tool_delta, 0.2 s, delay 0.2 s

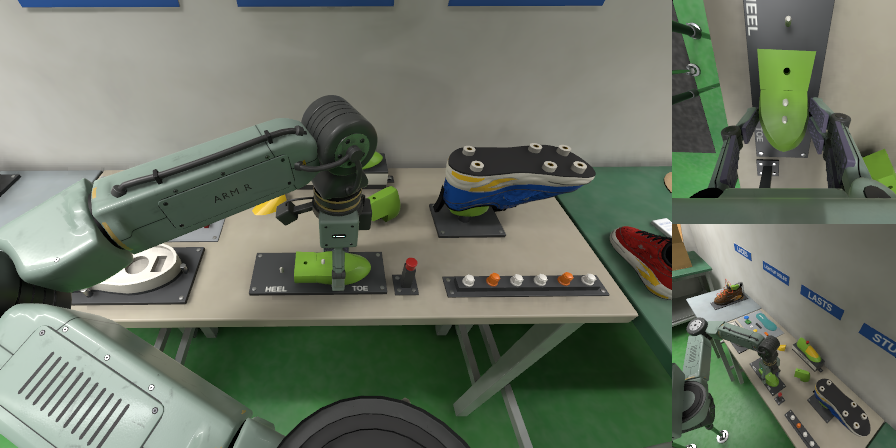R 2 439 317, 0 100 0, -4 0 100, 63. Base. Head 17 47. Camera 469, 0 73 68, 100 0 0

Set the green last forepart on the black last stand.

R500500501500500500515 B500500500 E499500
